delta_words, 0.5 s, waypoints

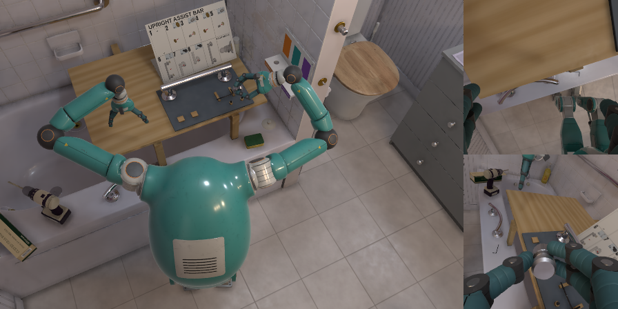R 51 1224 1071, -86 50 12, -9 -38 92, 14, tips 0 -15 145, 12 15 146, -12 16 147. L -415 1356 998, 1 100 0, 100 -1 7, 126, tips 0 75 145, 12 -74 147, -12 -74 147. Base. Camera 2329, 2 85 53, 100 -2 0

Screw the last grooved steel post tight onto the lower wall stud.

R right 171 down 34 near 44 tipaway 18 cw 23 tipleft 4 close 14t500517493i500488495m500486495 L right 0 tipaway 0 B500500500
